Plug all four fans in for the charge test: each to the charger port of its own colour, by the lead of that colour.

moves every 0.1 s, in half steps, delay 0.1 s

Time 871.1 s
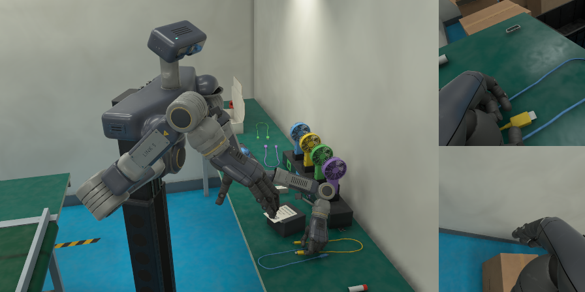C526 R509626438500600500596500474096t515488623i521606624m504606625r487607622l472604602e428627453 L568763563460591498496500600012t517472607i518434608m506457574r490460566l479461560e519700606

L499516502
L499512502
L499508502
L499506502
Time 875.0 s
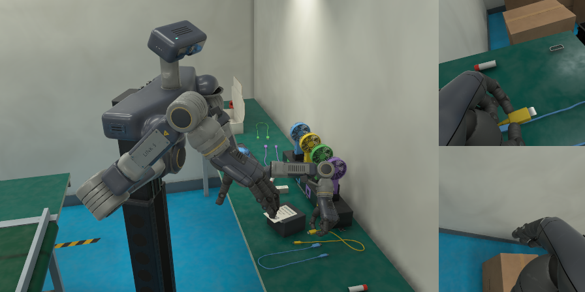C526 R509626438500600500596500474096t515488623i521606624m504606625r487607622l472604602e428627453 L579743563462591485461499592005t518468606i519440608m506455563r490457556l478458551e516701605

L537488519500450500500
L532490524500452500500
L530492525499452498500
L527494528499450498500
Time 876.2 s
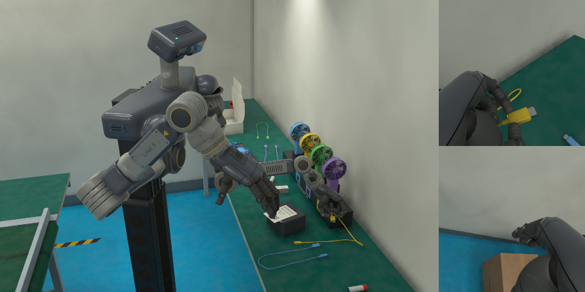C526 R509626438500600500596500474096t515488623i521606624m504606625r487607622l472604602e428627453 L597739579498591460400500504005t518468606i519440608m506455563r490457556l478458551e496710609

L491498536500452500500t501493497i501508496
L488500537500450500500t501494497i501507497
L485500535500450500500t501493497i501508496
L483500536500450500500
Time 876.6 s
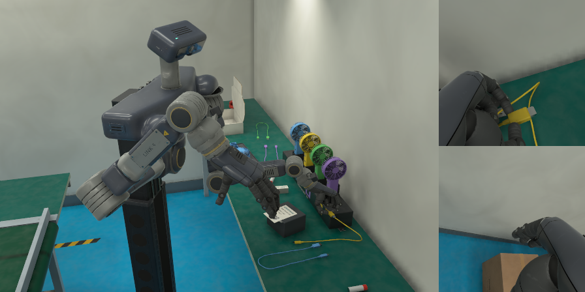C526 R509626438500600500596500474096t515488623i521606624m504606625r487607622l472604602e428627453 L596739586513592462405500468005t519468607i518440608m506455563r490457556l478458551e489711612

L481500537500450500500t500491496i501509495
L477500538500450500500t500494497i501507497
L476500538500450500500t500492496i501508496
L474500539500450500500t500493497
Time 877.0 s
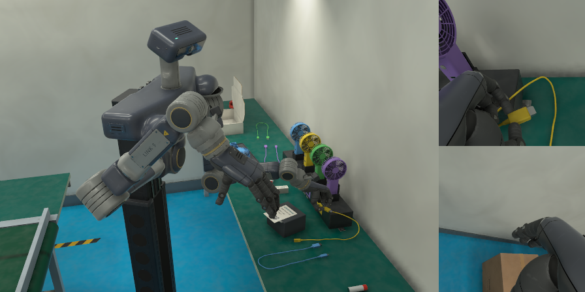C526 R509626438500600500596500474096t515488623i521606624m504606625r487607622l472604602e428627453 L593739594526592470424500435005t519468607i518440608m506455563r490457556l478458551e485712614

L472502539500450500500t501492496
L470502540498450501500t501491496i502510495
L469502538498452501500t501489495i502511494
L468502540500452500500t501488494i503512493
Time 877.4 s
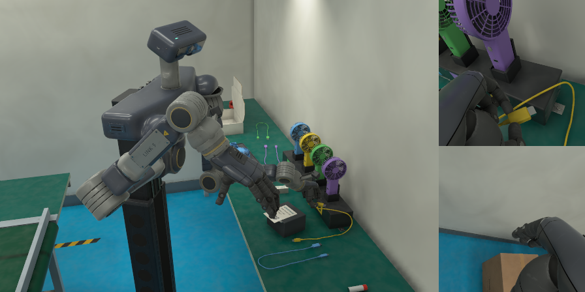C526 R509626438500600500596500474096t515488623i521606624m504606625r487607622l472604602e428627453 L586739604537591483458500409005t519468607i518440608m506455563r490457556l478458551e484712615

L468504540501450502500t501486493i503513492
L466504541501450502500t500490495i501510495
L465504539500452500500i500511494
L469504536500458500500t500494497i499507496
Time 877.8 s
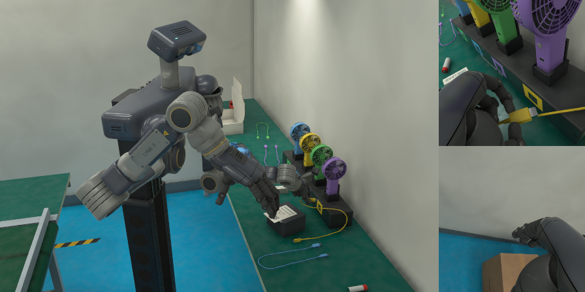C526 R509626438500600500596500474096t515488623i521606624m504606625r487607622l472604602e428627453 L580740613540591498494500400005t518468606i519440608m506455563r490457556l478458551e485712612

L473504530500464500500
L480502524500474500500
L484500517500482500500
L491500511501490502500
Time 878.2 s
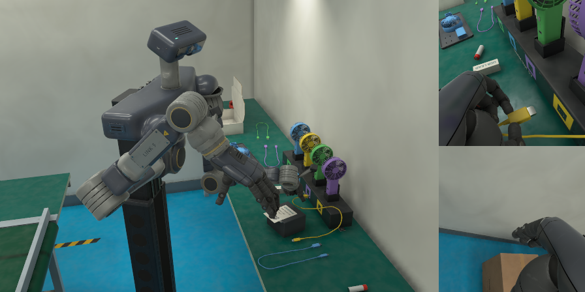C526 R509626438500600500596500474096t515488623i521606624m504606625r487607622l472604602e428627453 L575740619540591507516500401005t519468607i518440608m506455563r490457556l478458551e486711611

hold
hold
hold
hold
